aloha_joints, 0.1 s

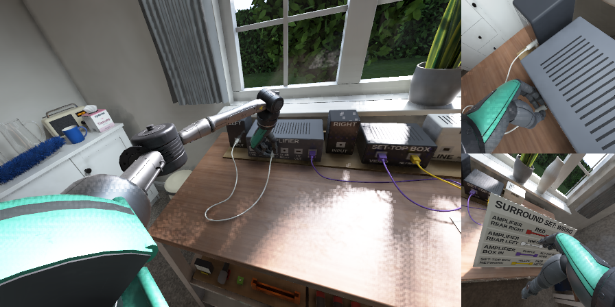R joints 79 56 -33 108 62 -99 34, 554 -279 273, 0 1 -100, 100 0 0, 96, tips 15 -12 123, 21 106 124, 4 106 125, -13 107 122, -28 104 102. L joints 91 53 -76 69 -113 92 -51, 635 410 62, 29 -33 -90, 30 -86 41, 9, tips 16 -35 124, 24 -60 125, 6 -59 125, -10 -43 57, -22 -41 52. Torso joints 163. Base. Head 46 25. Camera 167 66 463, 52 65 -55, 70 -70 -17
[1.583, 0.921, -1.322, 1.205, -1.980, 1.609, -0.891, 0.10, 0.016, -0.035, 0.124, 0.024, -0.060, 0.125, 0.006, -0.059, 0.125, -0.010, -0.043, 0.057, -0.022, -0.041, 0.052, 1.386, 0.980, -0.576, 1.893, 1.089, -1.735, 0.598, 1.00, 0.015, -0.012, 0.123, 0.021, 0.106, 0.124, 0.004, 0.106, 0.125, -0.013, 0.107, 0.122, -0.028, 0.104, 0.102, 0.163, 0.000, 0.000, 0.000, 0.802, 0.432]

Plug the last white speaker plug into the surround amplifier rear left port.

[1.576, 0.934, -1.322, 1.238, -1.976, 1.616, -0.873, 0.00, 0.014, -0.038, 0.123, 0.023, -0.058, 0.125, 0.006, -0.059, 0.125, -0.010, -0.042, 0.060, -0.021, -0.041, 0.054, 1.385, 0.980, -0.576, 1.893, 1.090, -1.734, 0.598, 1.00, 0.015, -0.012, 0.123, 0.021, 0.106, 0.124, 0.004, 0.106, 0.125, -0.013, 0.107, 0.122, -0.028, 0.104, 0.102, 0.163, 0.000, 0.000, 0.000, 0.802, 0.432]
